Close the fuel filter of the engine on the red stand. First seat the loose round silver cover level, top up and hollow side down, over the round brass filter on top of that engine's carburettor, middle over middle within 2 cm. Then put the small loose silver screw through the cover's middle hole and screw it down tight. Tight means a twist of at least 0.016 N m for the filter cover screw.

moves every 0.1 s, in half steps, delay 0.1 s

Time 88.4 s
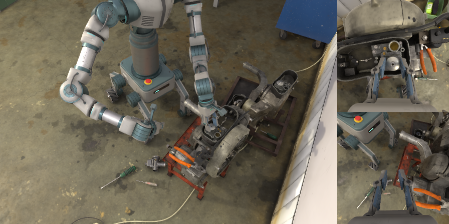C555 R485762419527573563595490470030e401704421 L546756412525592468420500439036e537730506

L502504502
L502508502
L502508502
L500506502
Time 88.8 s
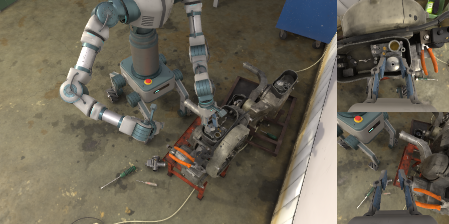C555 R485762419527573563595490470030e401704421 L547758412525592468420500439036e537730507

L500502502
L500500502
hold
hold
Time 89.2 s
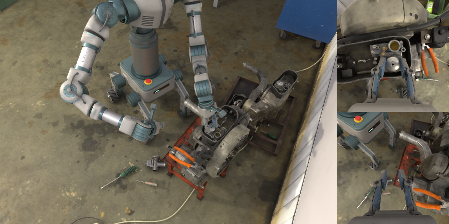C555 R485762419527573563595490470030e401704421 L546759412525591468420500439036e537731507

hold
L500498502500498500510
L500496502
L502496500500500500500
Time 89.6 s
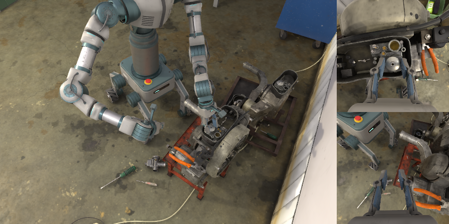C555 R485762419527573563595490470030e401704421 L546759412525592468421500439046e537731507

hold
L500496502
hold
hold
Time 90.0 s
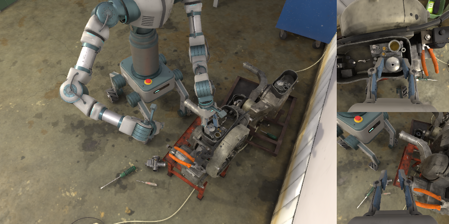C555 R485762419527573563595490470030e401704421 L547759411525592468421500439047e537730507

hold
hold
hold
hold
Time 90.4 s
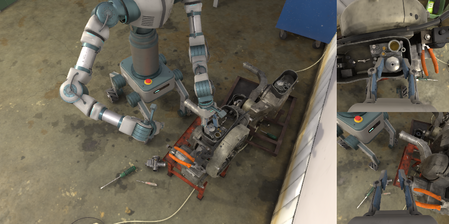C555 R485762419527573563595490470030e401704421 L546759411525592468421500439047e537730507

L502492502
L502486502
L500480502
L500476502
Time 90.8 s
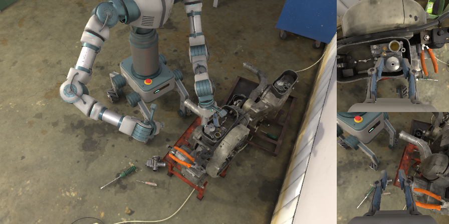C555 R485762419527573563595490470030e401704421 L547757412525592468421500439047e537730506

L500472502
L500472502
L500478502
L500486502
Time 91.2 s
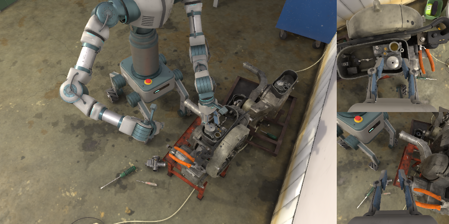C555 R485762419527573563595490470030e401704421 L547752412525592468421500439047e537729505

L500490502
hold
hold
hold
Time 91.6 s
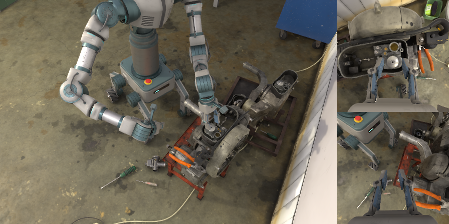C555 R485762419527573563595490470030e401704421 L547751412525592468421500439047e537729505

Le523492495
L500496500e555484496
L504496501e574476495
Le576468495
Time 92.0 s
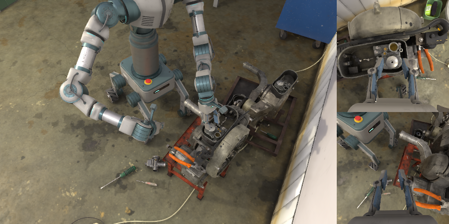C555 R485762419527573563595490470030e401704421 L546751411525591468421501439047e542728505

L504496503500500502500e572460493
Le568454490
L502496502e565450488
L502496502500500502500e559446487
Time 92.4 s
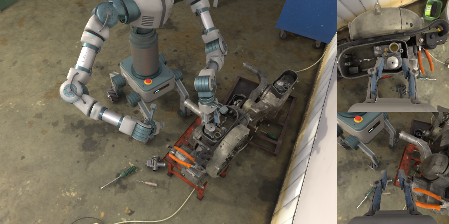C555 R485762419527573563595490470030e401704421 L546751411525591468420501439047e558720504

Le546450489
hold
L502496502500500502500
hold
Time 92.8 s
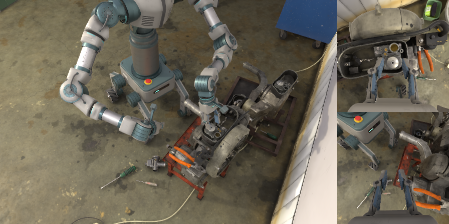C555 R485762419527573563595490470030e401704421 L546751412525591468420501439047e568711502

hold
L497496504
L490496511495496503500
L481494517491492507500
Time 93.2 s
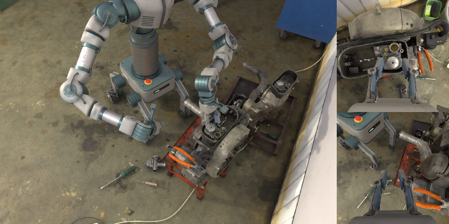C555 R485762419527573563595490470030e401704421 L546751412525591468421500439047e568711502

L467490529484488512500
L453488541479484515500e504534537
L446492550477476521500e499544546
L441498554476470527500e488554553
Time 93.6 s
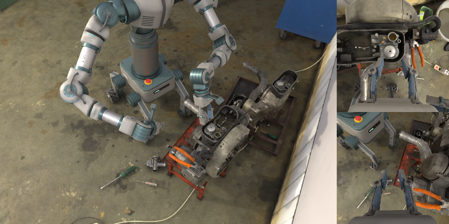C555 R485762419527573563595490470030e401704421 L538749419520589459428484432047e569717508

L445506554477466529500e480556554
L450512551481464531500
L459520544487462532500
L465526541491460533500
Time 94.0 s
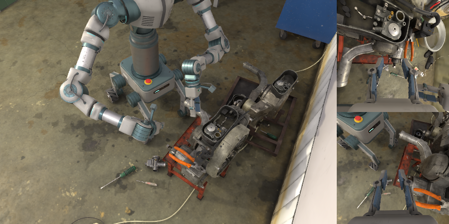C555 R485762419527573563595490470030e401704421 L527751430511585449455459421047e565729520

L470528540491460533500
L470528540491460533500
L472532536493460533500e460534551
L477536533497460530500
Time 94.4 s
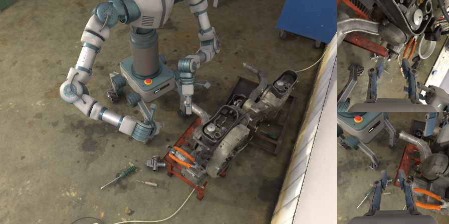C555 R485762419527573563595490470030e401704421 L520758438505584447493447416047e556739532

L484542528504458527500
L488548524508456526500
L495556519512456524500
L500560516517456521500e455512503
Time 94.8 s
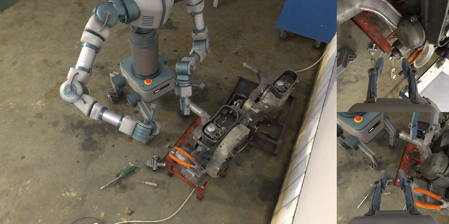C555 R485762419527573563595490470030e401704421 L517768444504587452531453417047e546745541

L500560514519454521500e458508496
L500560514519454521495e457506493
L502562512519456519500e457502491
L504564513520458517487e461500488
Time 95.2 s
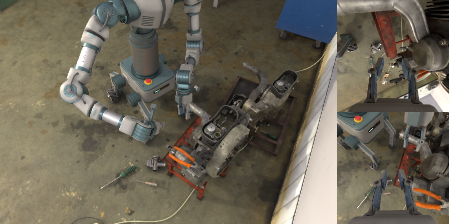C555 R485762419527573563595490470030e401704421 L517782446503594467564472428043e536747541

L509570509520462515500e470498483
L515576508520468513491e480496475
L523582506521474507500e489492466
L528586504522480503500e497488455
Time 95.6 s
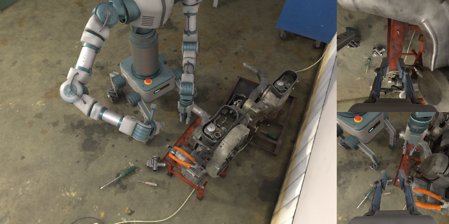C555 R485762419527573563595490470030e401704421 L520799447500598483583491445025e529747538

L532584503520484501500e502484450
L534574501516488500500e508480449
L530556501512492500500
L528540502508494499500
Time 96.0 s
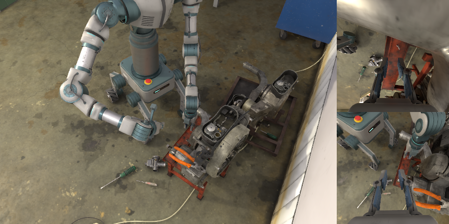C555 R485762419527573563595490470030e401704421 L527818447500600498589499454025e529744528

L520524503
L514510502
L508500501
hold
